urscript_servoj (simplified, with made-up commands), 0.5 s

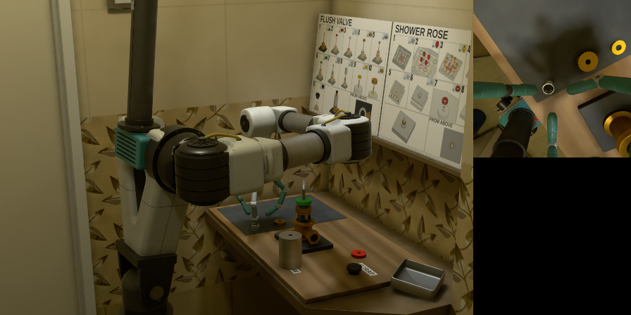R joints 97 -1 -94 86 -89 86 -24, 425 194 37, 0 0 -100, 36 -93 0, 47, tips 0 -30 167, 26 15 167, -26 15 168. Torso joints 268. Camera -503 -1278 727, 49 83 -27, 86 -51 -2
servoj([1.6900, -0.0205, -1.6480, 1.5001, -1.5611, 1.4924, -0.4204])
rq_move(187)
set_thumb([0.000, -0.030, 0.167])
set_index([0.026, 0.015, 0.167])
set_middle([-0.026, 0.015, 0.168])
set_torso([0.268])

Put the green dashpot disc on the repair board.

servoj([1.7945, 0.1983, -1.5604, 1.6070, -1.4616, 1.5982, -0.5296])
rq_move(186)
set_middle([-0.026, 0.015, 0.167])
